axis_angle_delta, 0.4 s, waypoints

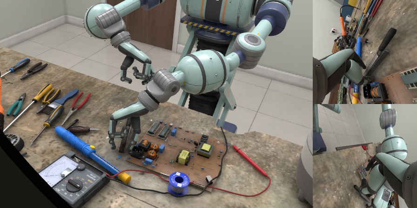R 601 -69 866, 43 17 -89, -37 93 0, 17, tips 16 24 107, 17 69 107, 6 44 74, -10 40 66. L 787 -7 780, 47 16 -87, -33 94 0, 17, tips 15 -24 125, 15 -70 126, 6 -42 71, -10 -41 64. Camera 1389 364 1403, -76 -34 -56, -45 89 7

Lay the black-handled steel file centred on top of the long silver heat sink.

right position: 0.0 0.0 0.0; rotation: 0.09 0.67 0.74 0.1; gripper: 1.7; thumb: 0.0 0.0 0.0; index: 0.0 0.0 0.0; middle: 0.0 0.0 0.0; ring: 0.0 0.0 -0.1
left position: -0.5 0.5 5.4; rotation: -0.17 -0.99 -0.01 0.1; thumb: 0.0 0.0 0.0; index: 0.0 0.0 0.0; middle: 0.0 -0.1 0.2; ring: 0.0 0.0 0.1
